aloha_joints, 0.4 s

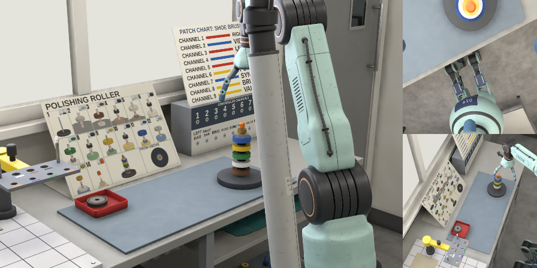R joints 28 11 77 5 83 117, 428 -213 1089, -1 0 -100, -82 -57 1, 142, tips 0 -82 146, 70 41 146, -71 41 146. Torso joints 163. Base. Camera -673 877 1457, 74 -61 -29, -64 -77 0
[0.493, 0.184, 1.339, 0.086, 1.456, 2.040, 1.00, 0.000, -0.082, 0.146, 0.070, 0.041, 0.146, -0.071, 0.041, 0.146, 0.163, 0.000, 0.000, 0.000]

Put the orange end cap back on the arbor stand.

done
